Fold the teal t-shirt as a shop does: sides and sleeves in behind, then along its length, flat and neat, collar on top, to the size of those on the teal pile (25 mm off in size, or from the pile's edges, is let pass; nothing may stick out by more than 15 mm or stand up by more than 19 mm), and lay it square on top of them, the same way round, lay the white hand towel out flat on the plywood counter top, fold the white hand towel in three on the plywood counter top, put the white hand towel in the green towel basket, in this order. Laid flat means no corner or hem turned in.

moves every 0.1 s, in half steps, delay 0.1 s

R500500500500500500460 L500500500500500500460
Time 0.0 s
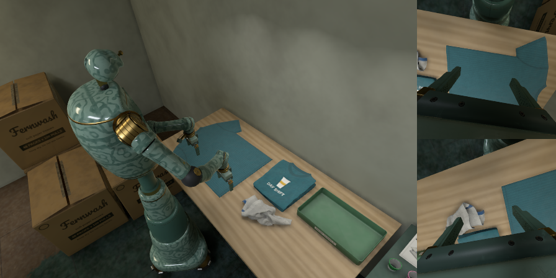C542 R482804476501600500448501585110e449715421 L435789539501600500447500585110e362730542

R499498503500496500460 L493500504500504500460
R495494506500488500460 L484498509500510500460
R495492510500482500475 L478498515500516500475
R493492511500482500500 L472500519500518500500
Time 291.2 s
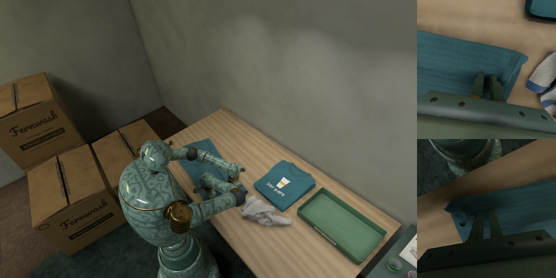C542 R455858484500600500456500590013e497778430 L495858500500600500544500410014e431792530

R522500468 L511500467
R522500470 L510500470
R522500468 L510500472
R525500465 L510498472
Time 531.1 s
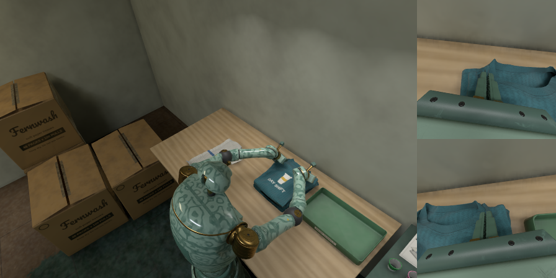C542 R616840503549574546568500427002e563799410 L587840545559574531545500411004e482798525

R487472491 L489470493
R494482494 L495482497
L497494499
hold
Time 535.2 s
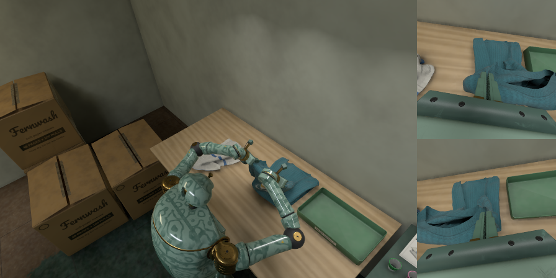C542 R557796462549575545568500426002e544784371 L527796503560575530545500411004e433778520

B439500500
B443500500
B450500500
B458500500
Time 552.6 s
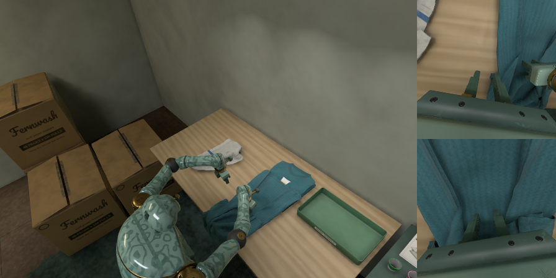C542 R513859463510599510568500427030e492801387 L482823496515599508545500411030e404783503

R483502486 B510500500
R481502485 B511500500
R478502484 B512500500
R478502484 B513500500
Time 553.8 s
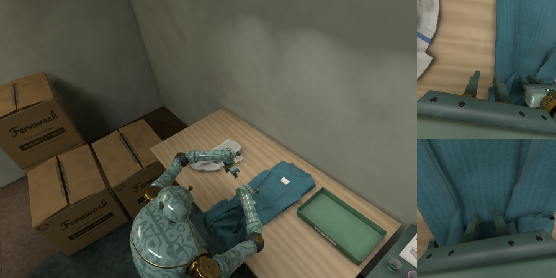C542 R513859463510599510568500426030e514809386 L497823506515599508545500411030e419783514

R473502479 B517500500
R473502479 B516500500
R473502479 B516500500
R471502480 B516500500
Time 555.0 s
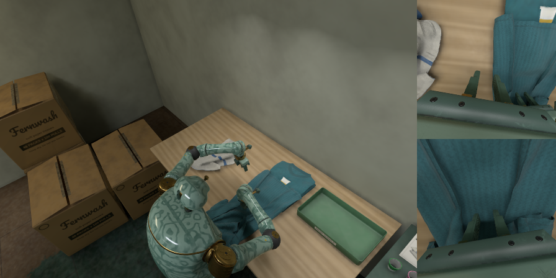C542 R513859463510599510568500426030e533812391 L514823518515599507545500411030e436783525

R482500489 B511500499
R484502488 B509500499
R486502490 B508500500
R489500491 B507500500
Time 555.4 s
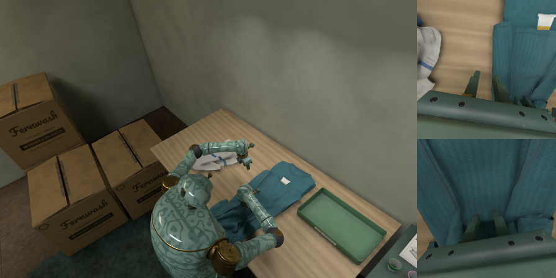C542 R513859463510599510568500426030e537812392 L518823520515599507545500411030e439783528

R491500492 B506500500
R494500494 B505500500
R494500495 B503500500
B502500500
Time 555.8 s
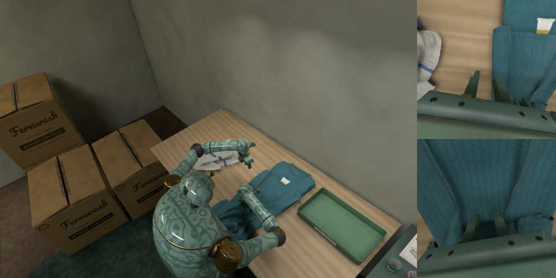C542 R513859463510599509568500426030e539812393 L520823522515599507545500411030e441783529

R497500499
hold
hold
hold
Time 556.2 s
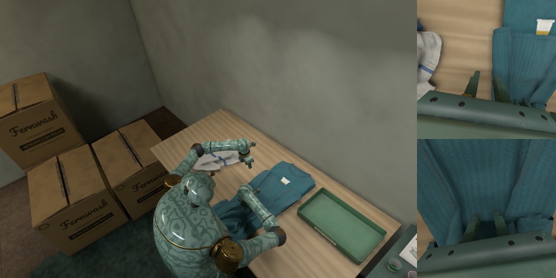C542 R513859463510599509568500426030e539812394 L520823522515599508545500411030e441783529

hold
L503500497500494500500
L505500496498486501500
L507500496498484501500
L507502496498482501500
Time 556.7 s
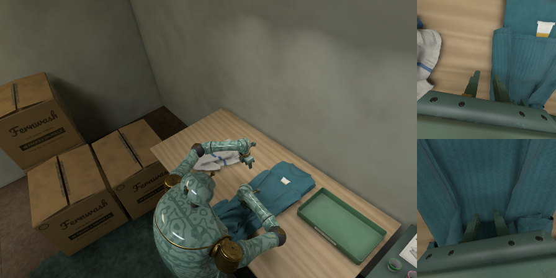C542 R513859463510599509568500426030e539812394 L521823522515599508551499414030e443782528

L509502495498480501500
L509502495498480501500
L509502495498478501500
L509502495498476501500
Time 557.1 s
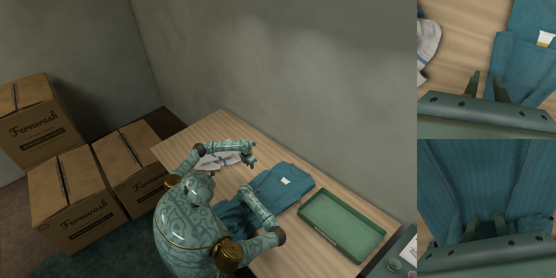C542 R513859463510599509568500426030e539812394 L523824521513599508563498422030e446781527

L509502495498476501500
L511504495498474501500
L511504495498474501500
L511504495497472499500
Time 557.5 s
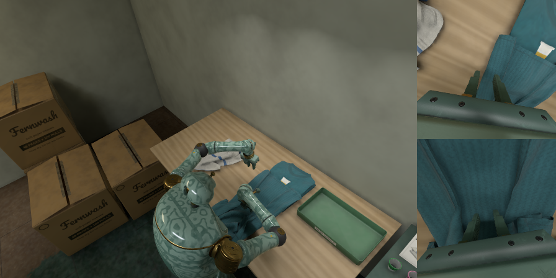C542 R513859463510599509568500426030e539812394 L525825520510599508577497436030e449780526

L511506495497470499500
L511506495498470501500
L513506494498470501500
L513506494498470501500
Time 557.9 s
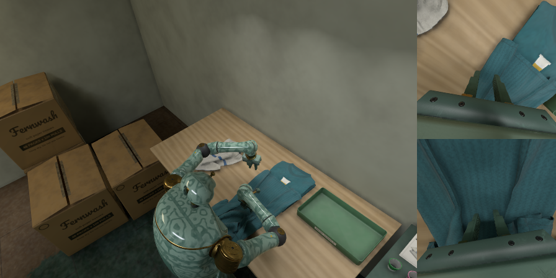C542 R513859463510599509568500426030e539812394 L528826519508599509589496455030e453779524

L511508496496468501500
L511510495496466499500
L511510495497466499500
L511510495498466501500
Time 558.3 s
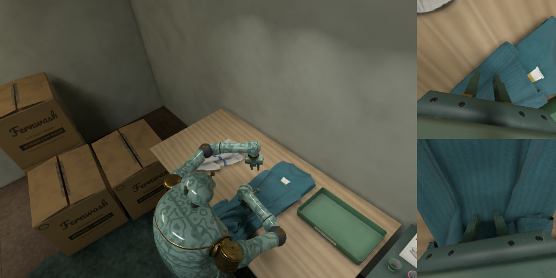C542 R513859463510599509568500426030e539812394 L531829518506600507598495480030e456779521

L511510496496466501500
L511510496496464501500
L511510495498464501500
L511510495498464501500
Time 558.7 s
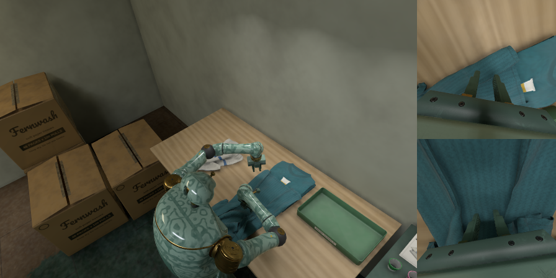C542 R513859463510599509568500426030e539812394 L534831517503600506600496507030e460779518

L510510497496466499500
L510512497496466499500
L509514495498464501500
L509512495498464501500
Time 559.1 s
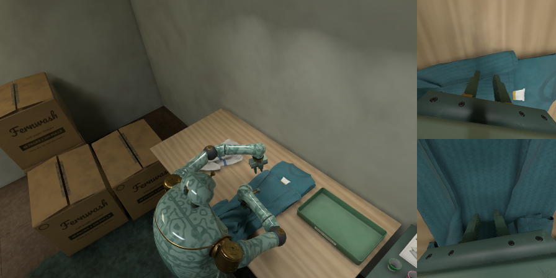C542 R513859463510599509568500426030e539812394 L536834516502600503594497534030e463779516

L510512497496466501500
L508512498496466501500
L508512498497468499500
L508512498497474499500
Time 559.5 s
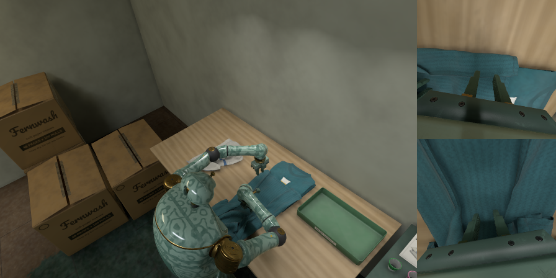C542 R513859463510599509568500426030e539812394 L538837515500600501582500558030e466780514

L506514498498484501500
L506514498
L506514498
L506514498
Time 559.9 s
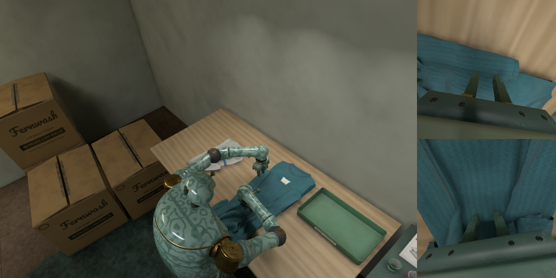C542 R513859463510599509568500426030e539812394 L540840515500600500576500566030e468782511

L506514498
L506514498
L504516499
L504516499
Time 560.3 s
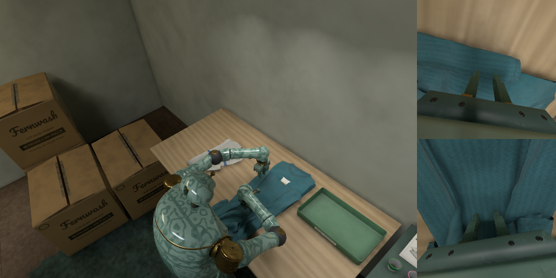C542 R513859463510599509568500426030e539812394 L541844515500600500576500565030e469784510

L504514499
L504512499
L502512499
L502512499
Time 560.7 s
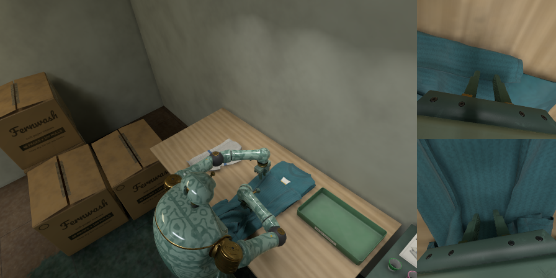C542 R513859463510599509568500426030e539812394 L542847515500600500576500565030e470786508

L502512499
L502512499
L502510499500500500497
L502508499
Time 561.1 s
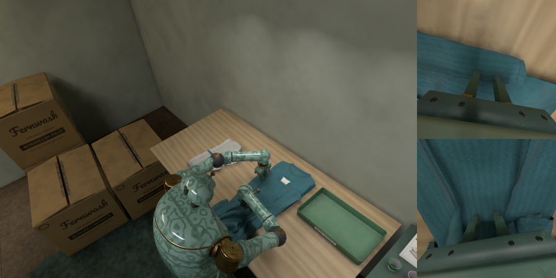C542 R513859463510599509568500426030e539812394 L542850515500600500576500565030e471787507

hold
hold
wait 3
L499502498
hold
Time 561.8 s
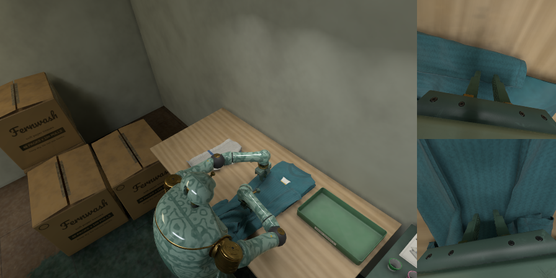C542 R513859463510599509568500426030e539812394 L543851515500600500576500565027e471788506

hold
L500500500
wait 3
L500502500
hold
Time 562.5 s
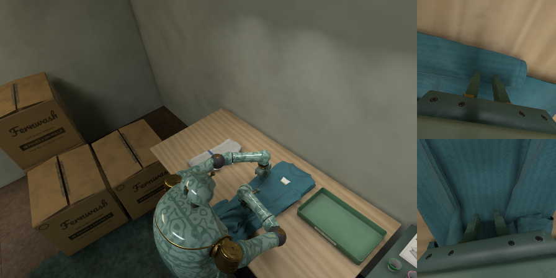C542 R513859463510599509568500426030e539812394 L543851515500600500576500565027e472788506

hold
hold
L497502499
hold
hold
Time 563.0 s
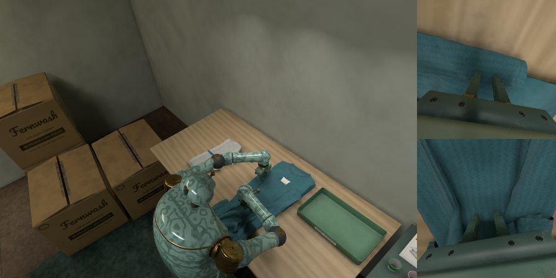C542 R513859463510599509568500426030e539812394 L543852515500600500576500565027e471788506

L500500500
hold
hold
L499500498500500500497
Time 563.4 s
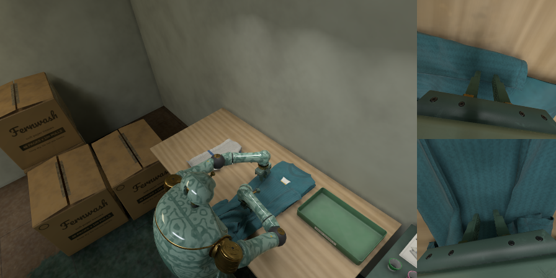C542 R513859463510599509568500426030e539812394 L543852515500600500576500565027e472788506

hold
L500500500500500500497
hold
L500500500500500500497
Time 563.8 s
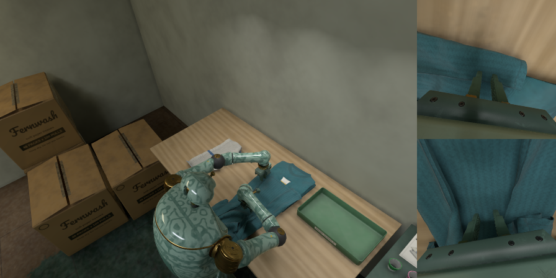C542 R513859463510599509568500426030e539812394 L543852515500600500576500565021e472788506

hold
L497500499500500500497
hold
L500498500500500500497
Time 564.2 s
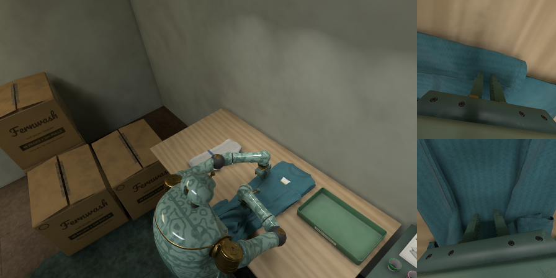C542 R513859463510599509568500426030e539812394 L543852515500600500576500565015e471788506

L500498500
L500500500502500499497
hold
L499500498500500500497
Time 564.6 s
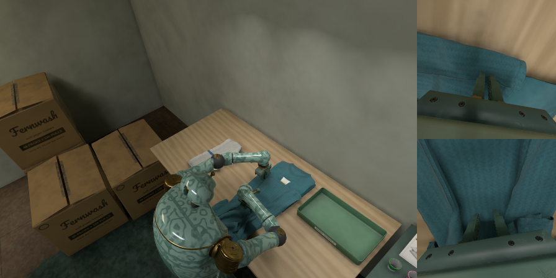C542 R513859463510599509568500426030e539812394 L543852515500600500576500565009e471788506

hold
L497498499500500500497
hold
L500500500
